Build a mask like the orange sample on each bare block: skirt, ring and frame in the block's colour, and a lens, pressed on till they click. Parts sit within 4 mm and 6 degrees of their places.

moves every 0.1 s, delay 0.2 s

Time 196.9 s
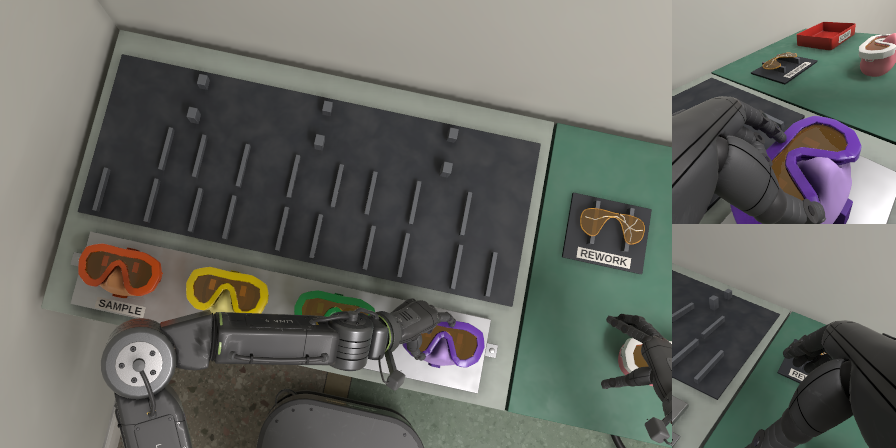C582 R607739233455589508519500598081t512491604i518587605m503588606r490588602l477585588e636723136 L545767238543583464431505428042t516497605i515422606m505464563r492466556l483467550e437714234

L501512498m500500498r500500498
Lm500500498l500500499
Lm500500498r500499498l500500499
L501510498t496494501r500500499
L501502498t496498501i498505501e504496500
L501491498t496507501i498496501m500500502r500500502l500500501e503489498
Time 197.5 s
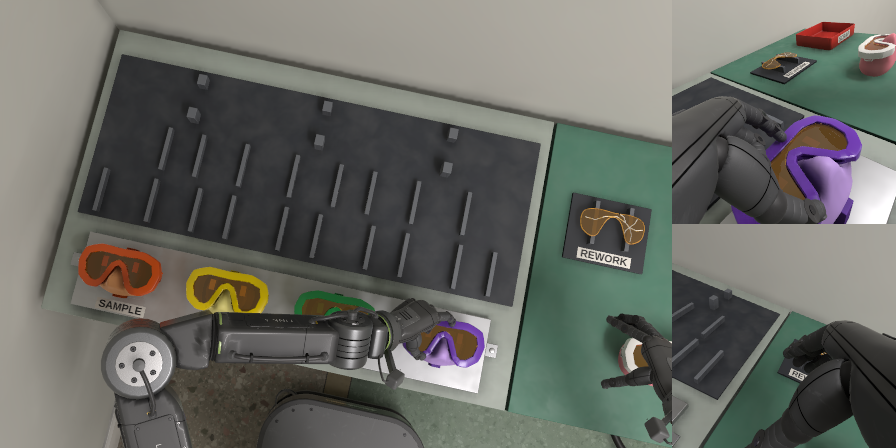C582 R607739233455589508519500598081t512491604i518587605m503588606r490588602l477585588e636723136 L545767238543582463430505429041t518497604i516422605m505464560r492466553l482467548e437714234

L498475497t496513499i498490499m500500503r500500502e498480494
L493458495t496514498i498487498m500500503e491475490
L484449491t498509498i499492498r500500502l500500501e481474486
L478449488l500500501e476478484
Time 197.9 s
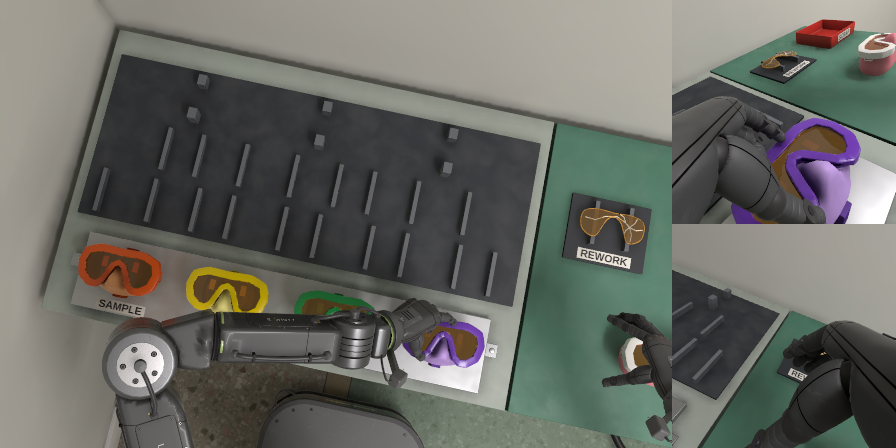C582 R608739234455589508519500598081t512491604i518587605m503588606r490588602l477585588e636723136 L546765238542583463430503428049t514502605i514418606m505464560r492466554l482467548e438711233

L477454489t500501500l500500501
L479460490
L483468491
L486476493
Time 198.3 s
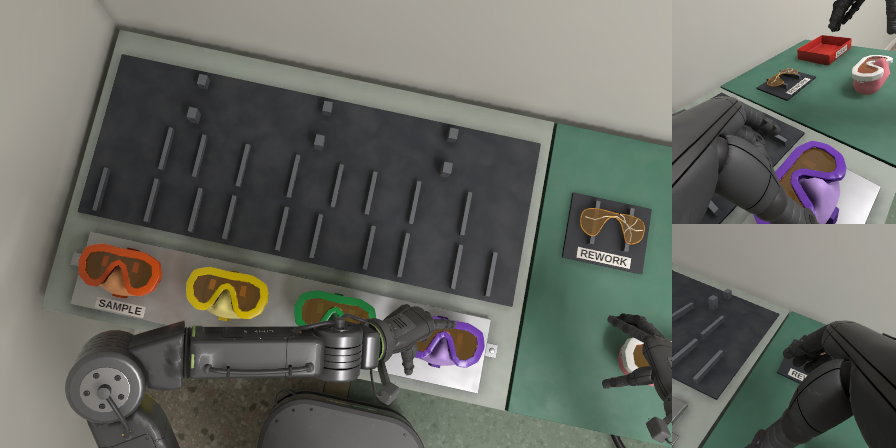C582 R608739234455589508519500598081t512491604i518587605m503588606r490588602l477585588e636723136 L539747235542583463431503428061t512511603i513411604m505464562r492466555l482467549e430703228

L491485496
hold
hold
L499500499
